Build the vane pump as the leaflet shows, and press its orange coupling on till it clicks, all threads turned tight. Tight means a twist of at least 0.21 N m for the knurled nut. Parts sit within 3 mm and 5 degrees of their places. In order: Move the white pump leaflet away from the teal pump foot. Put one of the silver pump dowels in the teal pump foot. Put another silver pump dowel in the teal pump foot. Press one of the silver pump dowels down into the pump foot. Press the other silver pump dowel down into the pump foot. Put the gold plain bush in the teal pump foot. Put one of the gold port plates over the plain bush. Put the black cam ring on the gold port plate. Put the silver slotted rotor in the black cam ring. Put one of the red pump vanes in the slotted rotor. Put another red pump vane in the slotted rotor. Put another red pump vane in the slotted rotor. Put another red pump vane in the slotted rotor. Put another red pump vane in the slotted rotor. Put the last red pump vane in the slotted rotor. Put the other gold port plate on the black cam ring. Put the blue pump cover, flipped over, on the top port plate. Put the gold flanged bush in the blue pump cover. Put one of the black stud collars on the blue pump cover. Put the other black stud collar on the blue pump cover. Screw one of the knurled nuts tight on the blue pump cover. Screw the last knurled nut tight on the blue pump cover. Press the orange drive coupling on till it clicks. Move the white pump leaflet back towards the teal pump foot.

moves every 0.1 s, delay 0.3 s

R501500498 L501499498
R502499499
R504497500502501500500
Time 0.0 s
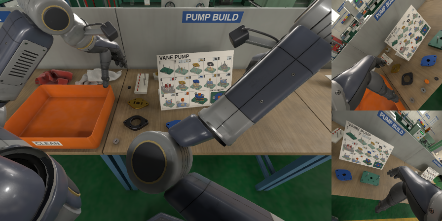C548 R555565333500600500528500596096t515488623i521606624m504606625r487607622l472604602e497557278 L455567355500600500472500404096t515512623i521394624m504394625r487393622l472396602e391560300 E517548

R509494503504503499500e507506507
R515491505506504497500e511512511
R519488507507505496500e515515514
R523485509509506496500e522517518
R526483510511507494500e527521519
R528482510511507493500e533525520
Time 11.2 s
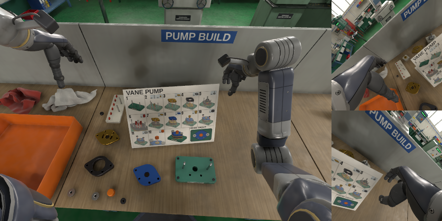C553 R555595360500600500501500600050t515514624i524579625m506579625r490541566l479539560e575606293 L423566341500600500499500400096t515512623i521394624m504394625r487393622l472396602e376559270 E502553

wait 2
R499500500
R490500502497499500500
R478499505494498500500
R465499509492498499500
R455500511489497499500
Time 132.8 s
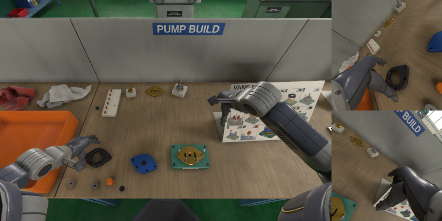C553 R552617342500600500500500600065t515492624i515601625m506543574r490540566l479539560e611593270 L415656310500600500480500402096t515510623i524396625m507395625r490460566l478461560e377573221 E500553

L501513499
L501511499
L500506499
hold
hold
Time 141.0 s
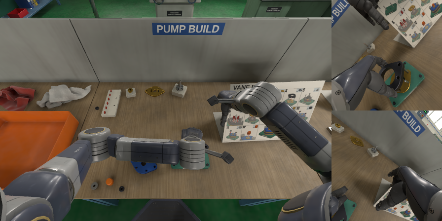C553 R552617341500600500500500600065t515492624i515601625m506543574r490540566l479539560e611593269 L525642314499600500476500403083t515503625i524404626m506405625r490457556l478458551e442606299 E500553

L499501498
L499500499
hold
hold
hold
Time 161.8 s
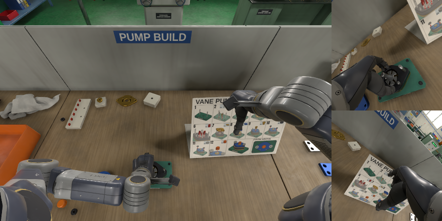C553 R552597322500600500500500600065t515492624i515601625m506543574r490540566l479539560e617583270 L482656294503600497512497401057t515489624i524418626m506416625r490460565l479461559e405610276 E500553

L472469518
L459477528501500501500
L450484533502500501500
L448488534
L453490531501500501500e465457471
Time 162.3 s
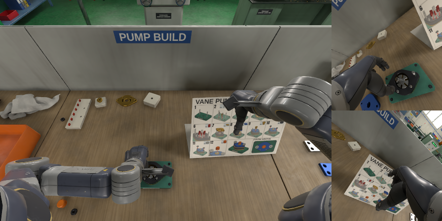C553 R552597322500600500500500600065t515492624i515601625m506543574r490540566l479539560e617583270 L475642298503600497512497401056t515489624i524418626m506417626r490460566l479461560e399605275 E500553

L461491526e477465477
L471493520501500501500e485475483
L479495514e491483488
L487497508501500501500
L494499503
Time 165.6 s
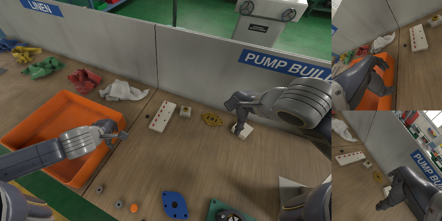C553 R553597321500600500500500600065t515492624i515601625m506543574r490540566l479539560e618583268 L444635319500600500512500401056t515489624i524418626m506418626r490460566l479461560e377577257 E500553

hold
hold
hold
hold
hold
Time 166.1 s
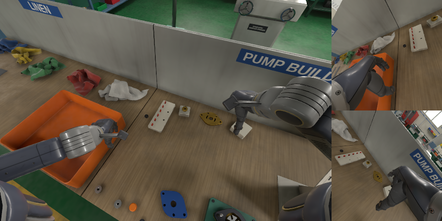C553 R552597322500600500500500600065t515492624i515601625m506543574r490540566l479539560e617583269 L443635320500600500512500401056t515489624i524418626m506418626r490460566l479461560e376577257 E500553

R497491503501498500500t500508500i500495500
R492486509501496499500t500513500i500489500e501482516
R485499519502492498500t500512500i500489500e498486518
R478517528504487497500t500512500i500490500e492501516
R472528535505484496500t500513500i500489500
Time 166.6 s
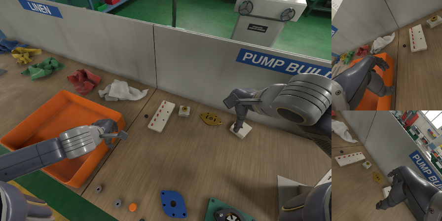C553 R552595323500600500499500600062t515495624i515599626m506543574r490540566l479539560e617582271 L443635320500600500512500401056t515489624i524418626m506418626r490460566l479461560e376577258 E500553

R469533540506482495500t500512500i500490500
R467535543506481495500t500510500i500489500
R466535543506481496500t500509500i500488500e482510521
R467536543507480496500t500508500i500487500e481507521
R467536543507480496500t500509500e478507523
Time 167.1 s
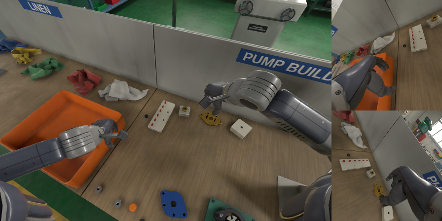C553 R539604339506600507474494596031t515516624i515580626m506543574r490540566l479539560e612581281 L443634320500600500512500401056t515489624i524418626m506418626r490460566l479461560e376577257 E500553

R467536543506480496500t501508500i501493500e475506525
R467536543507480495500t500504500e473503526
R467536543507481496500t500501499i500496499e471500526
R468536543506481496500t501509497i502489496m500500499r500500498l500500498
R469534542506481496500t500502500i500499500m500500501r500499500l501500500
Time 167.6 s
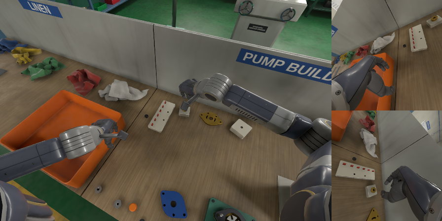C553 R519626367510597522437489577008t515530625i515563626m507543574r490540566l479539560e600585294 L443635320500600500512500401056t515489624i524418626m506418626r490460566l479461560e376577257 E500553

R471533539506482496500i499503501r500500501
R477530532506485497500r500500501l500500501
R483528524505489498500
R490525513503494499500
R497520504
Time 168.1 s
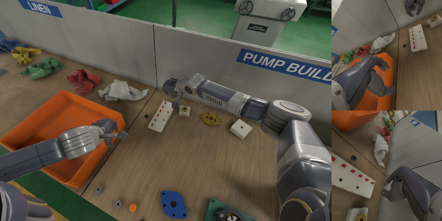C553 R502645390508594534414489549004t515533624i516560625m507543575r490540566l479539560e580583309 L443635320500600500512500401056t515489624i524418626m506418626r490460566l479461560e376577257 E500553

R500511500501499500500
hold
hold
R501499498
R500500498
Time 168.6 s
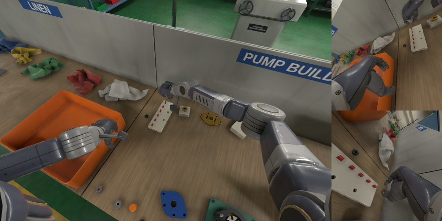C553 R498655395506592538410489542005t515532624i515561625m507543575r490540566l479539560e568588311 L443635320500600500512500401056t515489624i524418626m506418626r490460566l479461560e376577257 E500553

R498507498
R496513497500500501500e491505500
R496516497500501501500
R498515498
R499513498
R500510498
R500506498
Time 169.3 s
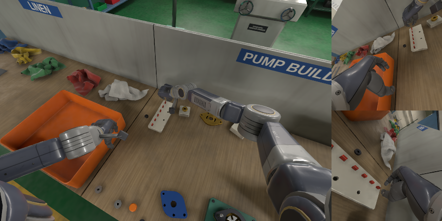C553 R496660395506592538410488542005t515532624i515561625m507543575r490540566l479539560e565590311 L443635320500600500512500401056t515489624i524418626m506418626r490460566l479461560e376577257 E500553

hold
hold
hold
Rt501504500i500496500
hold
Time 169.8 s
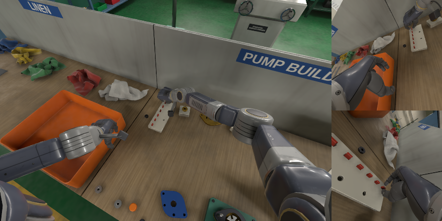C553 R495665395506592538410488542004t514533624i515561625m507543575r490540566l479539560e563593310 L443635320500600500512500401056t515489624i524418626m506418626r490460566l479461560e376577257 E500553

Rt502504500i501495500
Rt502504500i501495500
Rt502504500i501495500
hold
Rt502503499i500496498m500500499l500500499
Rt502507497i501492496m500500497r500500497l501500497
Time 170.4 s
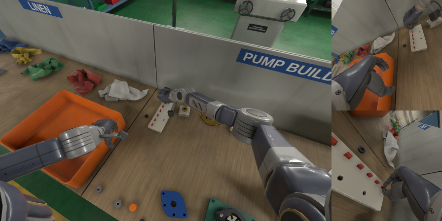C553 R496665395506592538410488542000t513537624i516556626m507543575r490540566l479539560e562593310 L443635320500600500512500401056t515489624i524418626m506418626r490460566l479461560e376577257 E500553

Ri501492496
Rt502508498m500500497r500500497l501501497
Rt503508498i501492498m500500497r500500497l501500497
Rm500500497r500500497l500500498
R501499498m500500497r500500497l500500498
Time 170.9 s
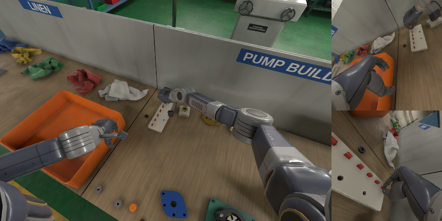C553 R496665395506592538410488542000t513538624i516554625m507543573r490540564l479539558e562593310 L443635320500600500512500401056t515489624i524418626m506418626r490460566l479461560e376577257 E500553

R501497498
R502493499t502506498i501493497m500500497r500501497l500501498
R502489499t502504499i501496499m500500497r500501498
R501487498t501504499m500501499r499502500l500501500
R500487498l500500501
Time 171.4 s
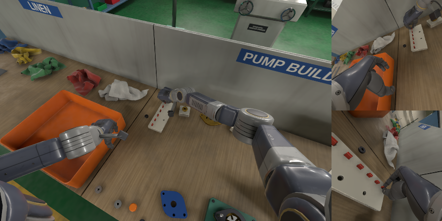C553 R496665395506592538410488542000t514538624i516554626m507544568r490540560l479540554e563593310 L443635320500600500512500401056t515489624i524418626m506418626r490460566l479461560e376577257 E500553

R501490499m500500502r500501502
R501494499
hold
hold
hold
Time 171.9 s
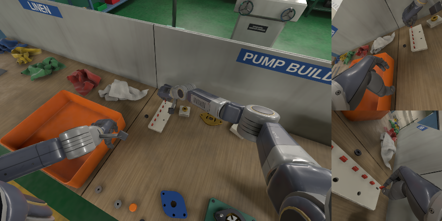C553 R496659395506592538410488542000t514538624i517554626m507544566r490542559l478541554e566590311 L443635320500600500512500401056t515489624i524418626m506418626r490460566l479461560e376577257 E500553

hold
hold
R501499498
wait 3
R501494492
R501487484e516490501
R502481478
R501477472
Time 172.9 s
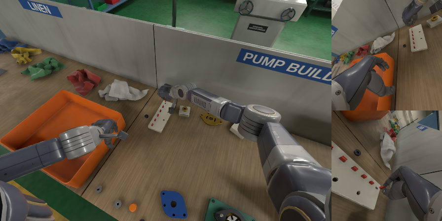C553 R496659395506592538410488542000t514538624i517554626m507544567r490542560l478540554e566590311 L443635320500600500512500401056t515489624i524418626m506418626r490460566l479461560e376577257 E500553

R501473468
R501471467
R500474470t501506498i500495498
R500478474t501507498i500494497m500500499r500500499
R500484480t501508498i501493497m500501498r500500498l500501499e509495498
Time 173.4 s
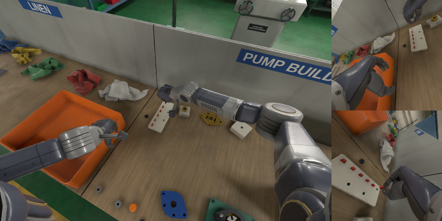C553 R496648382506592539410488542000t514538624i517554626m507544567r490542560l478540554e579586308 L443635320500600500512500401056t515489624i524418626m506418626r490460566l479461560e376577257 E500553

R500489487i502492497m500500497r500501497l500501498e506494500
R501494493t502507498i501493498m500501497e502497500
Rt501504499i500496499m500500499r500500499l501500500e500499500
Rm500500502r500499501l501499501
Rm500499503r500499502l501499502
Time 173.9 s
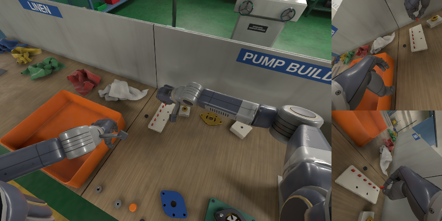C553 R496638371506592539410488542000t514538624i516554625m507544566r490542559l478541553e587584305 L443635320500600500512500401056t515489624i524418626m506418626r490460566l479461560e376577257 E500553

Rr500499502
R500499499
hold
R500499500
hold
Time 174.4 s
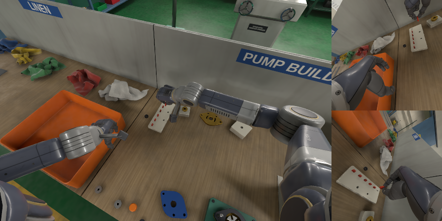C553 R497637370506592538410488542000t514538624i516554626m507544567r490542559l479540554e587584305 L443635320500600500512500401056t515489624i524418626m506418626r490460566l479461560e376577257 E500553

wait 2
B500500498
B498500490
B497500480
B495500469
B493500460
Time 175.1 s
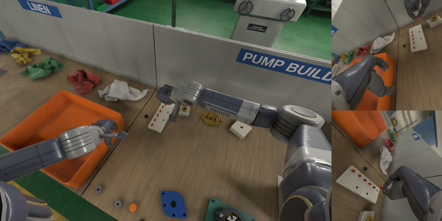C553 R496637370506592538410488542000t514538624i516554626m507544567r490541560l479540554e587584305 L443635320500600500512500401056t515489624i524418626m506418626r490460566l479461560e376577257 E500553

B491500451
B491500443
B490500436
B489500430
B488501426
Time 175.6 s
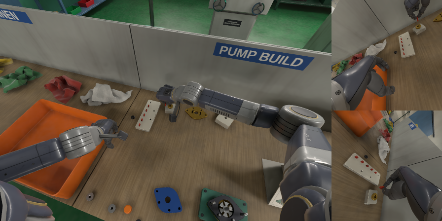C553 R496637370506592538410488542000t514538624i516554626m507544567r490541560l479540554e585584308 L443635320500600500512500401056t515489624i524418626m506418626r490460566l479461560e375577254 E500553

B487501424
R500499498 B487500423
B487500423
B487501424
B488501427
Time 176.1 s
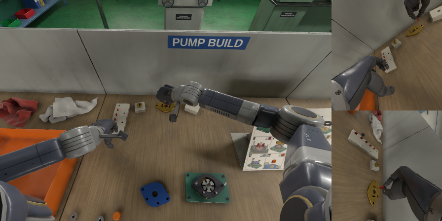C553 R496637370506592538410488542000t514538624i516554626m507544567r490541560l479540554e584584308 L443635320500600500512500401056t515489624i524418626m506418626r490460566l479461560e375577254 E500553

B489500432
B490500438
B491500445
B492500453
B494500462
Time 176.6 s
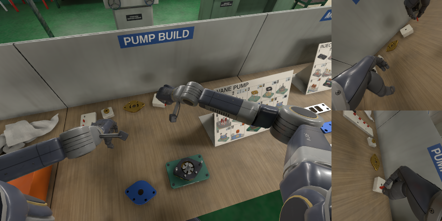C553 R496637370506592538410488542000t514538624i516554626m507544567r490541560l479540554e585584308 L443635320500600500512500401056t515489624i524418626m506418626r490460566l479461560e375577255 E500553

B496500472
B497500482
hold
hold
hold
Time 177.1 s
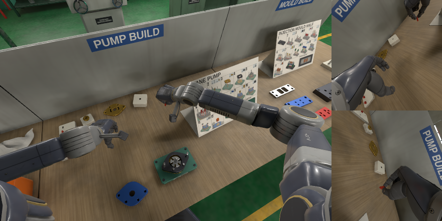C553 R496637370506592538410488542000t514538624i516554626m507544567r490541560l479540554e586584306 L443635320500600500512500401056t515489624i524418626m506418626r490460566l479461560e375577257 E500553

hold
hold
R501490496500501500500
R502482492500502500500
R505484479500506500500
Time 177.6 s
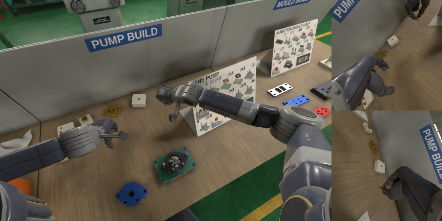C553 R496637370506592538410488542000t514538624i516554626m507544567r490541560l479540554e587584305 L443635320500600500512500401056t515489624i524418626m506418626r490460566l479461560e376577257 E500553

R508491466500511501500
R510496456500514501500e508523481
R511498450500516501500e505525479
R511499448500517501500t500506498i501494498e501526479
R511500448500517500500t500507498i501493498m500500499r499501499
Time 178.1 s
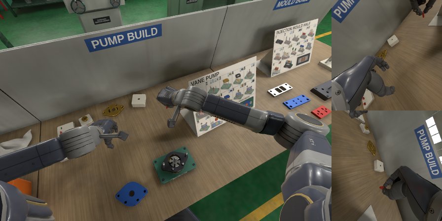C553 R499631359510592537416487553000t514538624i516554626m507544567r490541560l479540554e590587302 L443635320500600500512500401056t515489624i524418626m506418626r490460566l479461560e376577257 E500553

R511501448499517500500l500501499
R512501448499517500500t502508497i502492497m500501498r500501498l500501498
R512502448499517500500m500501498r500501498e489521486
R511506449499516500500t502509497i501491497m500501498r500501498e487518488
R510519456500514500500m500500498l500500499e491516487
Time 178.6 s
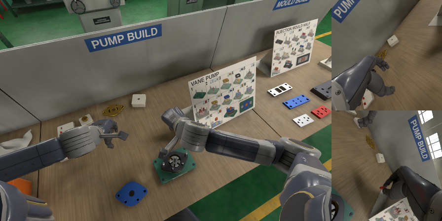C553 R506631331519593532437486577000t513538624i516554626m507544566r490542559l479541553e590602290 L443635320500600500512500401056t515489624i524418626m506418626r490460566l479461560e376577257 E500553

R508532465500511500500e496512488
R505537479499506499500e501505492
R502535490499502499500e503500496
R501528496t502508498i501493497r500500499
R500519498t502505499i501495498m500500501r500499500l500500501
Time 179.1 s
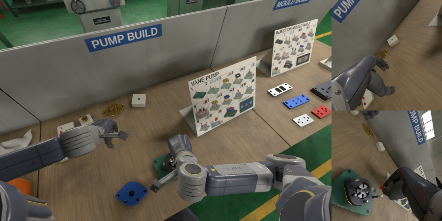C553 R511641309525593527459485590000t513538624i516553626m507545563r490543557l478541551e586611282 L443635320500600500512500401056t515489624i524418626m506418626r490460566l479461560e376577258 E500553

R500509499i501496499m500500503r500499502l501500502
Rm500499503r500499503l501499502
R501500499m500499503l501499502
hold
hold
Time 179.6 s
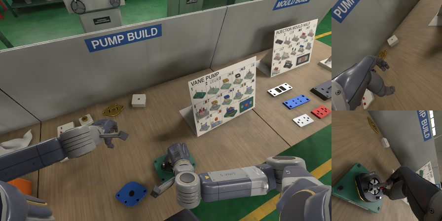C553 R512652307526593526460486590000t513538624i516554626m507545564r490542557l478541552e587611281 L443635320500600500512500401056t515489624i524418626m506418626r490460566l479461560e376577257 E500553

hold
hold
R501500499
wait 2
R502502500500502500500
R503505501500503500500
R502505500
R500504499
R500504499
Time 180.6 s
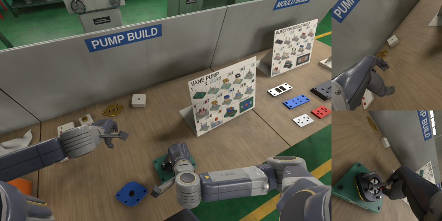C553 R512652307526593526461486591000t513538624i517554626m507544567r490542559l479540554e587611281 L443635320500600500512500401056t515489624i524418626m506418626r490460566l479461560e376577257 E500553

R501503499
R501502499
hold
hold
hold
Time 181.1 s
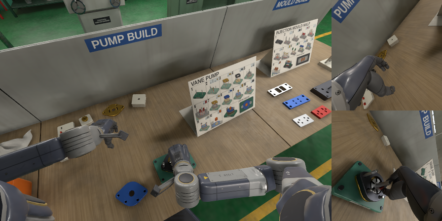C553 R512655308526593525462486591000t513538624i517554626m507544567r490542559l479540554e587611280 L443635320500600500512500401056t515489624i524418626m506418626r490460566l479461560e376577257 E500553

R499499499500499500500
R498499498500498500500
hold
R500500499
hold
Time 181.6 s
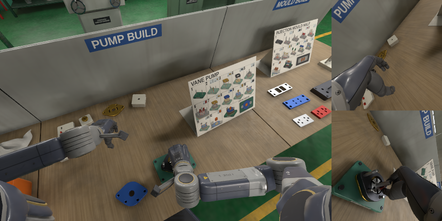C553 R512655308526593525461486591000t513538624i517554626m507544567r490542559l479540554e587611280 L443635320500600500512500401056t515489624i524418626m506418626r490460566l479461560e376577257 E500553

hold
hold
Lt500502501i499496501m500505498
Lt500509501i496488501m499519489
Lt501517500i494482499m499532471
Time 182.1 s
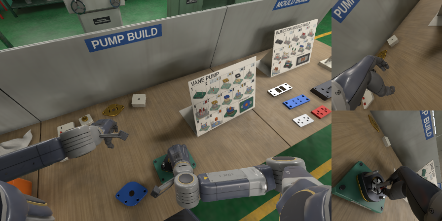C553 R512655307526593526460486591000t514538624i517554626m507544567r490542559l479540554e587611281 L443635320500600500512500401056t515489624i524418626m506418626r490460566l479461560e376577257 E500553

Lt500519498i493483497m500531459
Li495489497m501515466
Lt500506498m501505480
Lm501501491
hold
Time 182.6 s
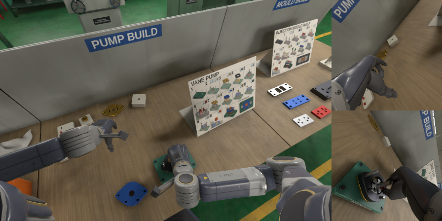C553 R512655307526593526460486591000t514538624i517554626m507544567r490542559l479540554e587611281 L443635320500600500512500401063t515503625i519402626m505446603r490460566l479461560e376577257 E500553

hold
hold
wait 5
Rt501504499m500500501r500500501 L492501502497502503500t500492502i500508502
Rt501501500i500498500 L482502506494505506500t500482502i500518502
Rt500499500i500501500m500500499r500500499 L473503510492507509500i500517501
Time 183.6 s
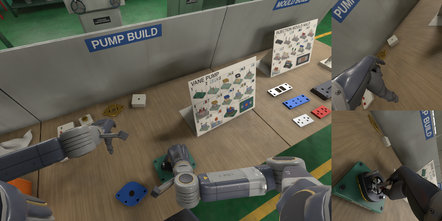C553 R512655307526593526460486591000t514538624i517554626m507544567r490542559l479540554e587611281 L443635320500600500512500401071t515512623i515394623m507456574r490460566l479461560e376577257 E500553

Rt500498500i500502500m500500499r500500499 L466504512490509511500t500489500i500512500
Rt500497500i500503500 L457505515487513511500t500490500i500512500e497460510
R500499499t500496500i499504500 L450506516485516511500t500488500i500512500
Rt501496500i499506500m500500503r500500502l500500502 L447506515484518508500t500489500i500512500
R500498499t501498500i499505499m500500505r500498503l500499503 L447507513485520503500t500491500i500512500
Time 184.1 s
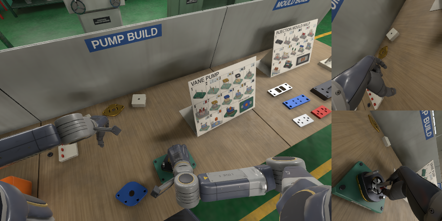C553 R512655307526593526460486591000t513537624i517555626m507544567r490542559l479540554e587611281 L431636324486598488502488401044t515494625i515414625m507456574r490460566l479461560e374567260 E500553

R501490499t501499500i499503499m500500505r500498504l500498503 L450507510488522498500t500491500i500512500e500487497
R501481499t501500500i500501500l501499503 L453507508491523495500t500490500i500505500e499498495
R504472501500500501500m499500502r500500502 L456506508496523492500t500489500i500506500e496514488
R507465504499500502500r500500502 L460506508501523489500t500496499i500506499e497528485
R519465514496500503500m500500501l500501501e522487498 L462506507506523488500t500496500i500503500e498534483
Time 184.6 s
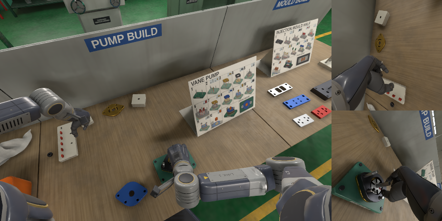C553 R512653307526593525460486591005t514532624i516561625m507544572r490540563l478539557e587611280 L402640330469590470470461413019t515479625i515433626m507456574r490460566l479461560e373551262 E500553

R534471526494499506500m500500501e542473490 L464505507511522489500t500494498i501506498r500500499e502535484
R545482534493499507500r500501501e555464476 L466505507516519490500t500499500i500499500r500501500e503537485
R550493538492499508500 L466504507520517492500t500499500r500500501e505535489
R549499538491499509500 L467506506522514495500t500501501r500500501e507533491
R547500536491499509500 L470506505522512496500e509530495
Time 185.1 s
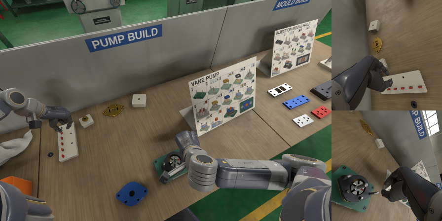C553 R520637314521596520460489591006t515532624i516562626m506543574r490540565l479539559e598604279 L379644336478597486431474433005t515468624i516440625m507456574r490460566l479461560e373565254 E500553

R541499532493499508500 L474510504520509497500e509526502
R534499527495500507500 L480516504516507499500
R526499520496500506500 L488518502510504500500
R519500514497500504500 L496517500504502500500
R511500507498500502500 L499511499
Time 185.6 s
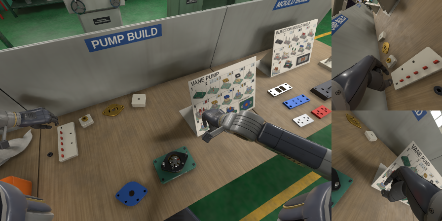C553 R542635333508600506460497592006t515532624i516562626m506543574r490541566l479539560e619582265 L363647340489596525415505447005t515468625i516439625m507456574r490460567l479461560e377582250 E500553

R504500501499500501500 L501504499
hold
hold
hold
hold
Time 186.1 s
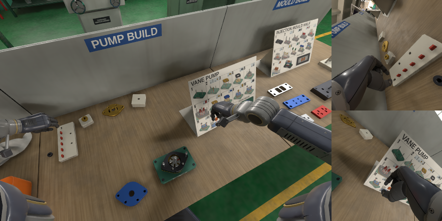C553 R553635342500600500460500592006t515532624i516562626m506543574r490541566l479539560e621576264 L359655342492592538413512453005t515468625i516439625m507456574r490460567l479461560e379588254 E500553

hold
L500498500
hold
hold
L504506498
L507513498501500501500
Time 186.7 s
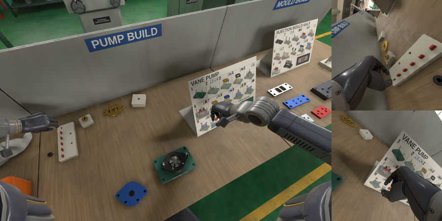C553 R553635342500600500460500592006t515532624i516562626m506543574r490541566l479539560e621576264 L359655342492592537413511453005t515468625i516439625m507456574r490460567l479461560e379588254 E500553

L508516498
L506516498
L503514499500501500500
L502512499
hold
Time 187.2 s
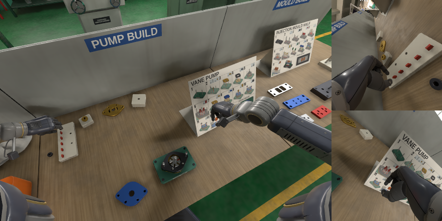C553 R553635341500600500460500592006t515532624i516562626m506543574r490541566l479539560e621576264 L361661342491592538413511453005t515468625i516439625m507456574r490460567l479461560e381590253 E500553

L501501499
Lt501501500
L500501499
hold
Lt501496500i500503500
Li500504500
